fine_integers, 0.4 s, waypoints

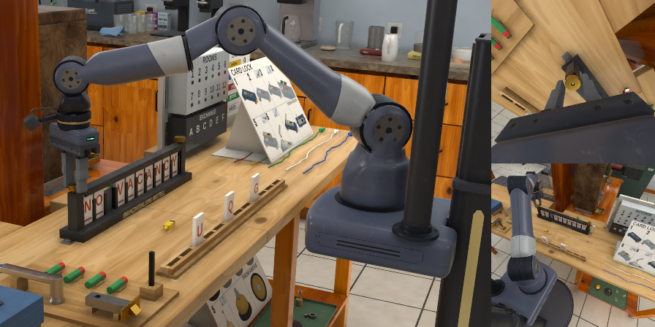R 607 323 919, 0 0 -100, 93 -36 0, 35. Base. Camera -239 1512 1389, 36 -89 -28, -92 -38 5
60651,32262,91876,-25933,-17715,61,3506,0,0,0

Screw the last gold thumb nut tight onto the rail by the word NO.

60656,32302,91802,-15746,-27117,20,3506,23,11,-6
